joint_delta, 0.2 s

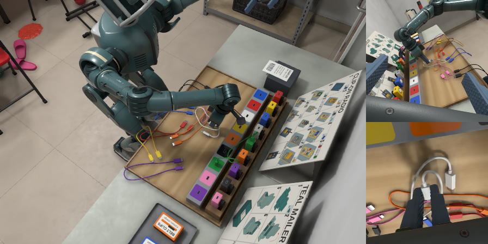R joints 111 19 -110 64 -59 97 38, 525 -131 53, -21 -1 -98, 6 -100 0, 12. L joints 110 58 -86 61 -11 96 -105, 477 287 305, -7 -98 -19, -77 18 -61, 110. Torso joints 205. Base. Camera 774 -768 1081, -29 47 -84, 85 53 0

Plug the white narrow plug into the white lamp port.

R566547510609441418561488 B500500500
